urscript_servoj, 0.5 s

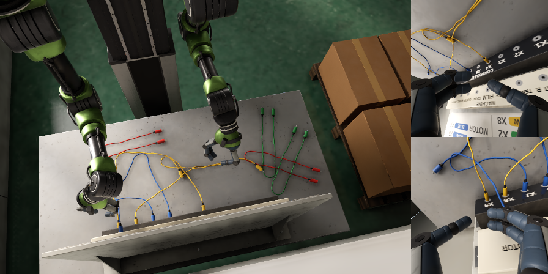R joints -12 -4 113 -44 -110 -79, 451 -225 1028, 19 -3 -98, 18 98 0, 25, tips 0 -22 130, 12 21 130, -12 20 130. L joints 5 -37 138 -8 -51 -126, 361 198 1064, 38 -38 -84, 71 70 1, 25, tips 0 22 129, 12 -20 130, -12 -20 130. Torso joints 807. Base. Camera 694 88 2153, -37 8 -93, 19 98 0
servoj([-0.2115, -0.0684, 1.9694, -0.7647, -1.9249, -1.3701]) # right
rq_move(205) # right
set_thumb([0.000, -0.022, 0.130]) # right
set_index([0.012, 0.021, 0.130]) # right
set_middle([-0.012, 0.020, 0.130]) # right
servoj([0.0806, -0.6543, 2.4043, -0.1320, -0.8853, -2.1950]) # left
rq_move(205) # left
set_thumb([0.000, 0.022, 0.129]) # left
set_index([0.012, -0.020, 0.130]) # left
set_middle([-0.012, -0.020, 0.130]) # left
set_torso([0.807])
set_base([0.000, 0.000, 0.0000])

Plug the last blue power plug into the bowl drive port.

servoj([0.0347, -0.2136, 1.9730, -0.7324, -1.9204, -1.1137]) # right
rq_move(204) # right
set_index([0.012, 0.021, 0.131]) # right
servoj([0.0798, -0.6542, 2.4045, -0.1335, -0.8855, -2.1937]) # left
set_thumb([0.000, 0.022, 0.130]) # left
set_index([0.012, -0.021, 0.130]) # left
set_middle([-0.012, -0.021, 0.131]) # left
